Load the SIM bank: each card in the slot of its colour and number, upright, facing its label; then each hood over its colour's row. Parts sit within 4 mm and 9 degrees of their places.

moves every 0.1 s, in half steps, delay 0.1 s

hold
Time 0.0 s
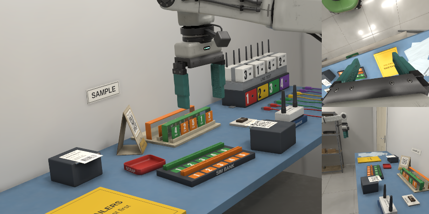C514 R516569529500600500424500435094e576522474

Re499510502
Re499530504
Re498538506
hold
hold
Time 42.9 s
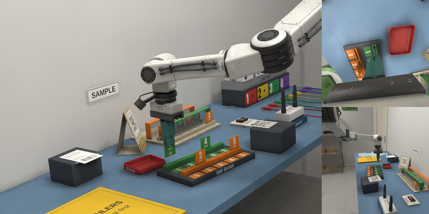C514 R495627633500600500432500573002e566555593

hold
hold
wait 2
R500500500
R502504501
R502508501
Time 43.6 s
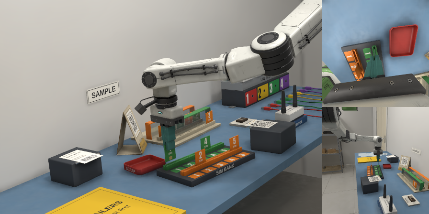C514 R495630633500600500432500573002e567557593

R502510501
R500510500
R500510500
R500510500
R500510500
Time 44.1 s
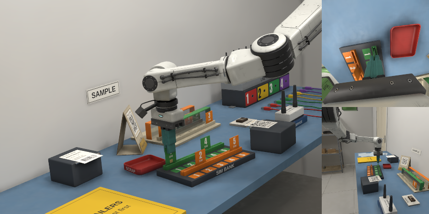C514 R495632633500600500432500573002e567558594

R500510500
R500510500
R501512503
R501514503
R502512501
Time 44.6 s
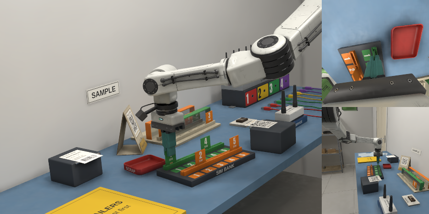C514 R495635633500600500432500573002e567559594

R502508501
hold
hold
R500500500
hold
hold
hold
R500500500500500500512
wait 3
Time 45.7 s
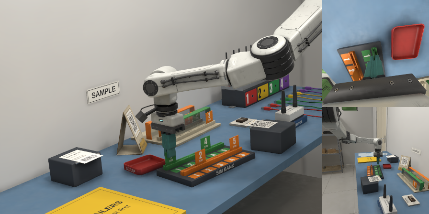C514 R495635633500600500432500573002e567560595

hold
hold
R502496501
R501488503
R501474503
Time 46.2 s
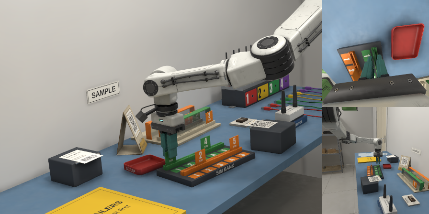C514 R495635633500600500432500573014e567560595

R503456505
R505444516500500500495
R513440538
R522448564
R530460585
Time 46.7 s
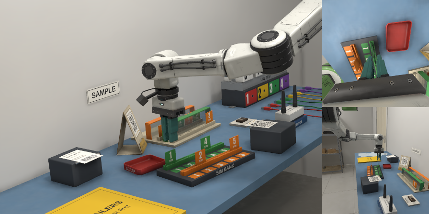C514 R497623639499600500432500573011e566555593

R536472597501498498500e475494526
R538482604501496498500e473498533
R538490604500496500500e470504541
R540496605500496500500
R540498605500496500500
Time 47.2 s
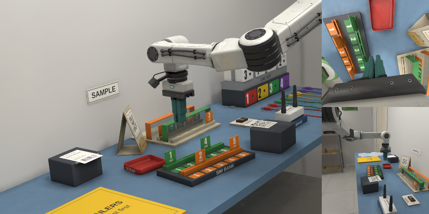C514 R506617665500600500430500572007e560555600

R538498606500494500500
R538500606500494500500
R538500604501494498500
R538498604e471504571
R538498604500496500500
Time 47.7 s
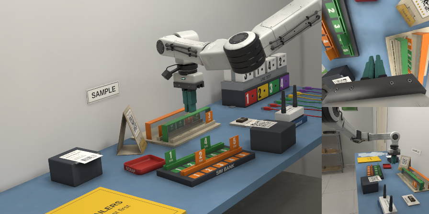C514 R516617692500600500427500568007e552558616

R538500604500494500500
R538502604
R538504606502496501500
R538506606502496501500
R537512602
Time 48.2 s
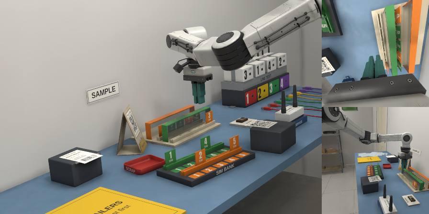C514 R526618720500600500424500565007e546560638

R536518597499498502500e497498589
R532526585
R525534567
R516536543
R510530522
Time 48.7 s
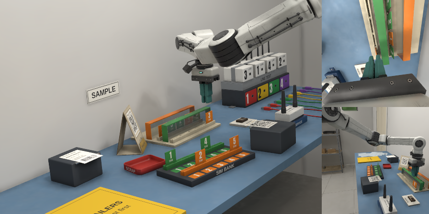C514 R533624742500600499423500564007e546561660

R503520509
R499510502
hold
hold
hold
R501504498
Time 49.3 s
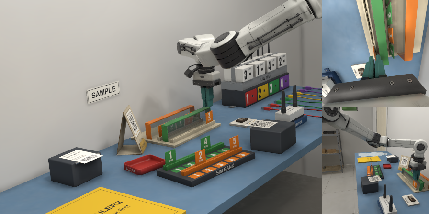C514 R534628744500600500423500564007e547563663

R501508498
R501514498
R501522498
R502532501
R502536501
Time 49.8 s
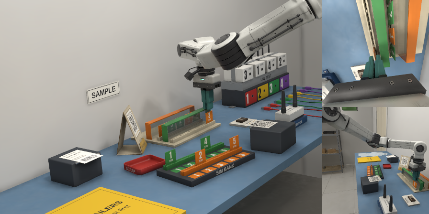C514 R534631744500600500423500564007e548564663

R500530500
R500520500
hold
hold
R500498500500500500493
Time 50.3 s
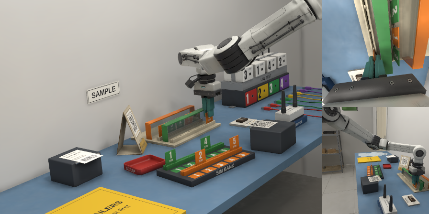C514 R534638744500600500423500564007e550567663

hold
hold
hold
R500498500
R500488500
R501474498
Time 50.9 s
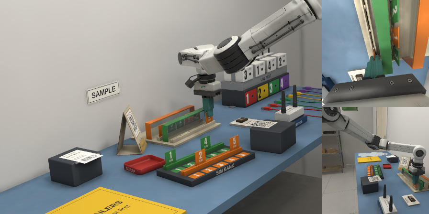C514 R534638744500600500423500564002e550567664

R499450497
R500432494e481470486
R498422479e479466473
R498420460e480470456
R496430434e484476430
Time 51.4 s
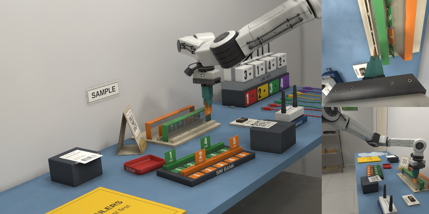C514 R534624742499600500423500564002e546562660

R494444412501502498500
R491460395501504498500
R491474388
R492486384498504499500
R492494384498506499500
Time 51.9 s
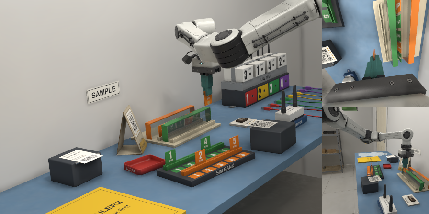C514 R532611719500600501424499565002e546558637

R490498384498506499500
R490500384500506500500e537492396
R490500384500506500500
R492500384500506500500
R492500384498506499500
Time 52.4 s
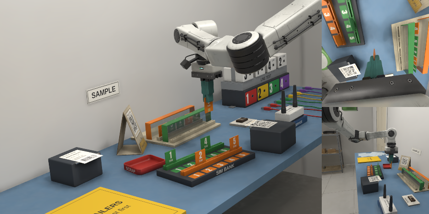C514 R530610689499600501428499569002e555558609

R490500384498504499500
R490506384499504497500
R492510386501504498500
R491520388500504500500
R492530393
